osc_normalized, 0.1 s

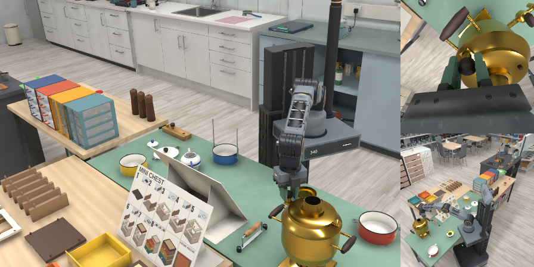R 548 -379 1003, 0 0 -100, 7 100 0, 27. Base. Camera 1542 -963 1816, -86 25 -45, 31 95 -6

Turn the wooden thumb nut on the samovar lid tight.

[0.000, 0.000, 0.000, 0.000, -0.001, -0.008, 0.12, 0.000, 0.000, 0.000]
